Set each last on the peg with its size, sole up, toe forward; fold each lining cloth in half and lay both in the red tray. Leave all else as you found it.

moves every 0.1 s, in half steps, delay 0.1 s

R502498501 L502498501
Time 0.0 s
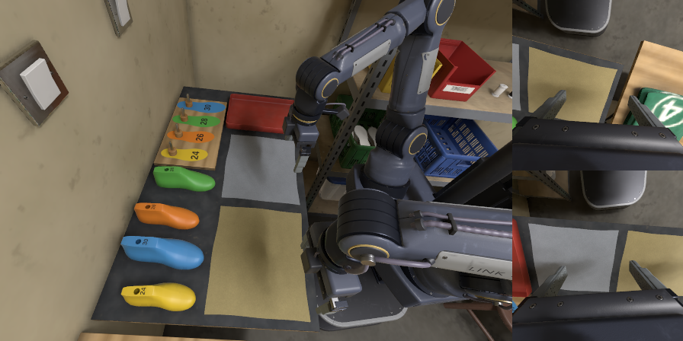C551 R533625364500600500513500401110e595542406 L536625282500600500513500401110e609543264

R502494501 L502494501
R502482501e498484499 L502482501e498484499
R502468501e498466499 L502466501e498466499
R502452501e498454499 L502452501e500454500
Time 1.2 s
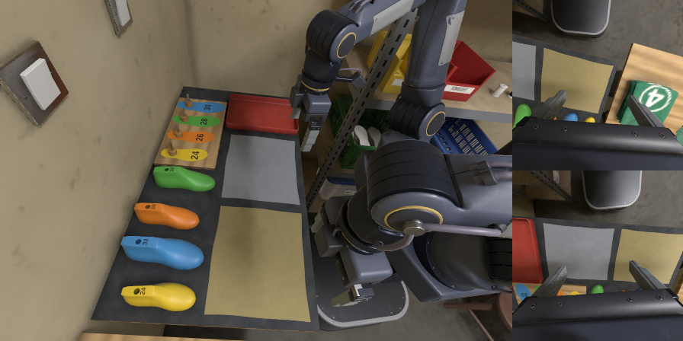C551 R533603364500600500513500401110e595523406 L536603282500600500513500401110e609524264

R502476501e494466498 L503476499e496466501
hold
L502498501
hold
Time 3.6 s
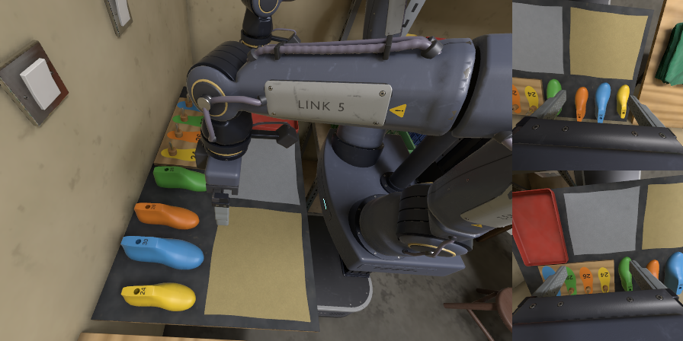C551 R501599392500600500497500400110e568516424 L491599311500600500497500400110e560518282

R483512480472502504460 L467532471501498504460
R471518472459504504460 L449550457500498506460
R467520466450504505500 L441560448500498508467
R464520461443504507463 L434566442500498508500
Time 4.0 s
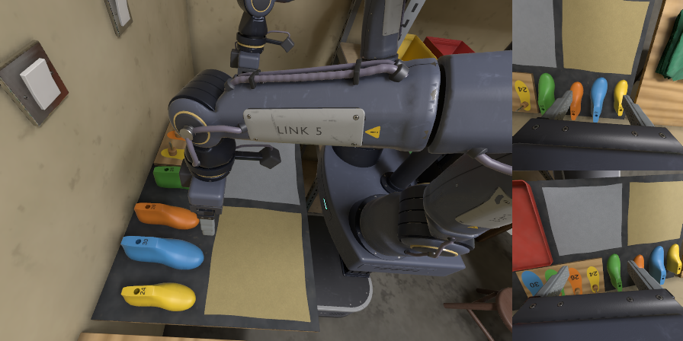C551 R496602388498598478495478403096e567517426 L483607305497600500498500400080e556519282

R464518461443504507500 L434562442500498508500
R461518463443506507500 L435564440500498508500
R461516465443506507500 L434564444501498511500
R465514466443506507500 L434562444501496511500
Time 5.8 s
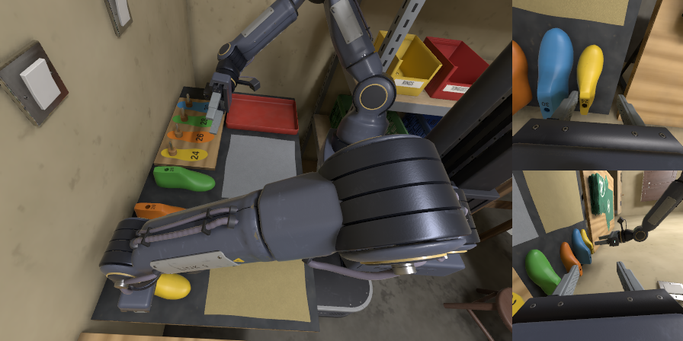C551 R476611370484533407497406467066e543543448 L452645279483599500503500400069e527542276

hold
hold
L490504520499504502491
R503498499 L480514538499508502500
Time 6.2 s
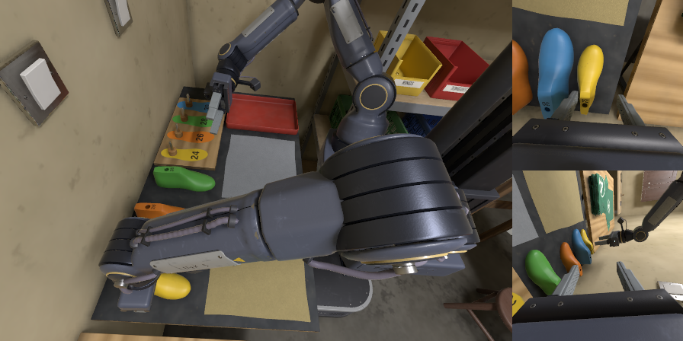C551 R476611370484533407497406467066e543543448 L452645279483599500503500400069e527542276

L480544536500508500500
L488570519500504500500
L496576507
L501562503
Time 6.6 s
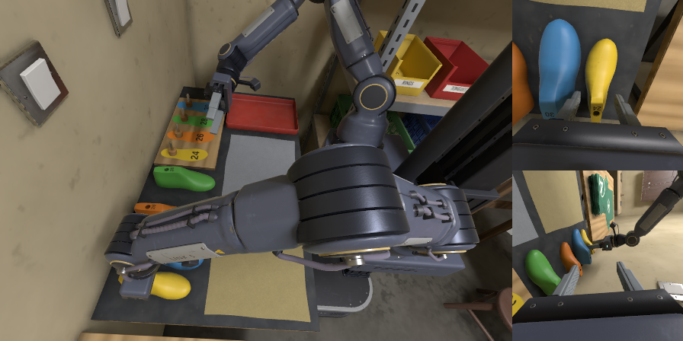C551 R476611370484533407497406467066e543542448 L448656285483599500498500400060e521548279

L502544501
L503530499
L501512498
hold
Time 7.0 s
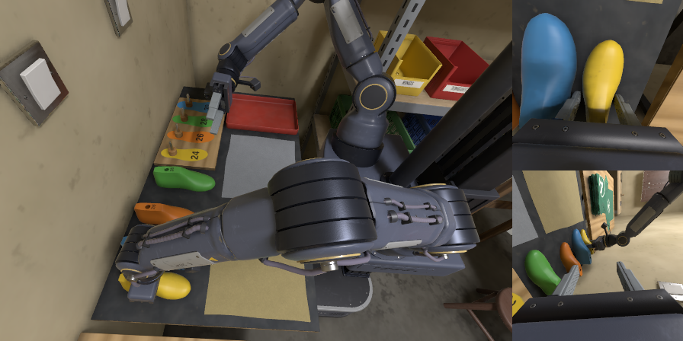C551 R476611370484533407497406467066e543542448 L448664285483598500498500400060e517554280

L502498501
L502498501500502500460
L502498501500502500460
L502498501500500500460
hold
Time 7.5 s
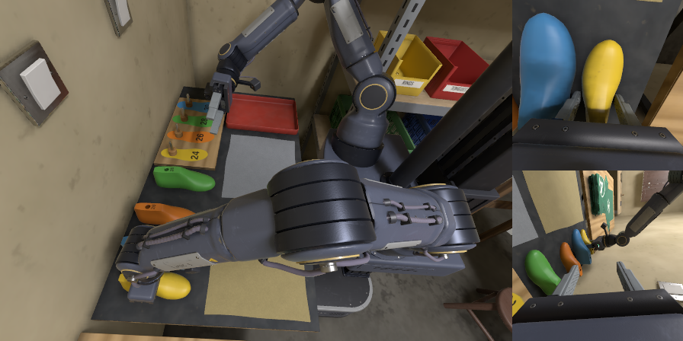C551 R476611370484533407497406467066e543542448 L448664285483598500497500400060e517554279

L502498501500500500460
L502498501500500500490
L502498501500500500490
L502498501500500500490
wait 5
R501500498496502501500 L502470501504500501500
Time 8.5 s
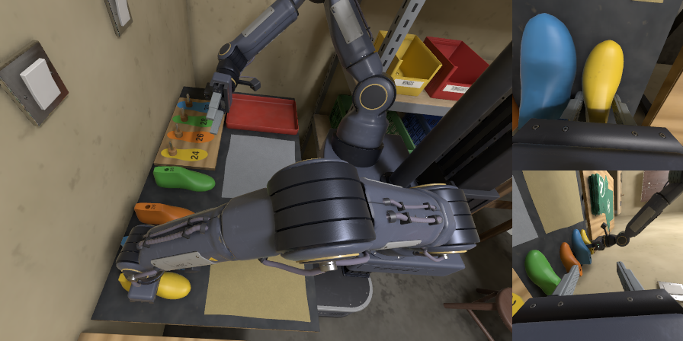C551 R476611370484533407497406467066e543542448 L448664285483598500498500400050e517554280

R497502497491502501500 L501440503510500501500
R494502494487500500500 L504410514518500502500
R490500493485500502500 L511396531527500500500
R488502490480502502500 L520402557540500500500
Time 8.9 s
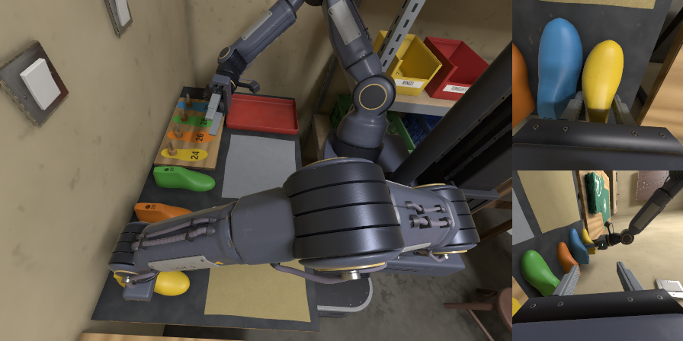C551 R475611369483528405497404472066e541545450 L449654287482598507498507400050e522549276

R486504491478504504500 L527418580552500500500
R486504491478502504500 L535440597559500500500
R488504492480502502500 L536452606561500500500
R488502492482502503500 L537458608561500500500
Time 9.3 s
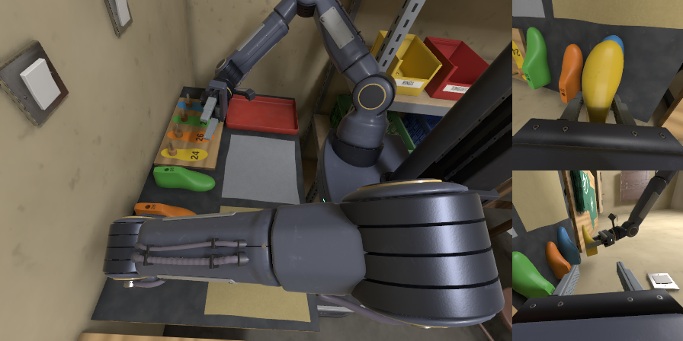C551 R472612367481513403499401487066e537555453 L454637302482590539498540408050e531544266

R492502493485502502500 L537458608561500500500
R494502494487502500500 L539456609563500499500e507552439
R497500497491502501500 L539454609565500500500e500566439
R499500497 L540452607566502498500e493580443
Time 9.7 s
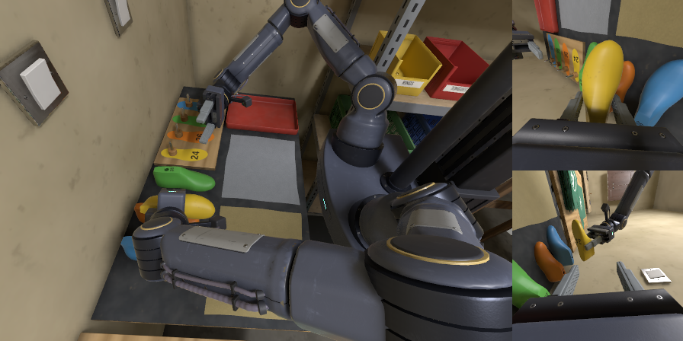C551 R470613366480502402499400498066e534562455 L461629324482566573498574433050e534549255

R500498500497500501500 L540452605564502497500
L539452602563502499500
L537454596559502500500
L534460580551502499500
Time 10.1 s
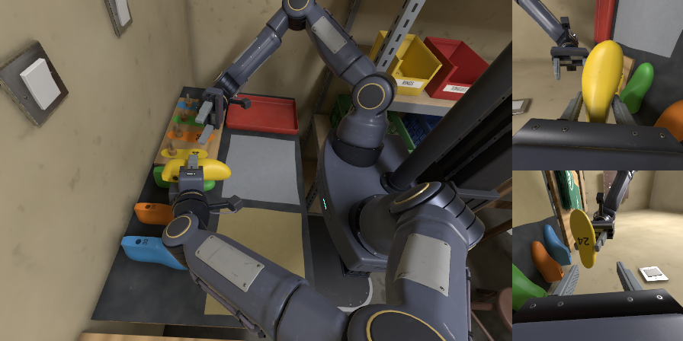C551 R469613366479499402500400500066e533564456 L469619346484528595499596472050e532567245

L526468558539502497500
L515482532523502499500
hold
hold
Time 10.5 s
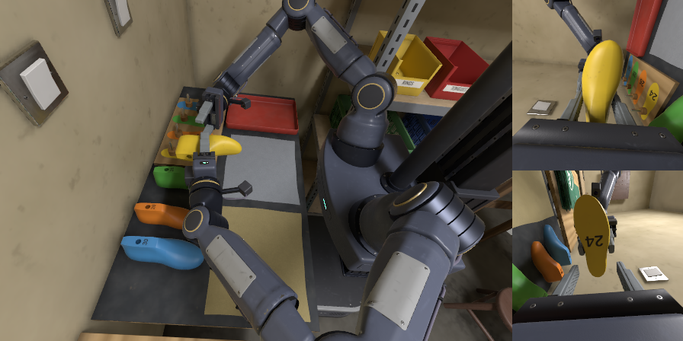C551 R469613366480500402500400500066e533564456 L474613358486501599500600499050e528586243

hold
R500502481503500499500
R497502461505500497500
R495502450
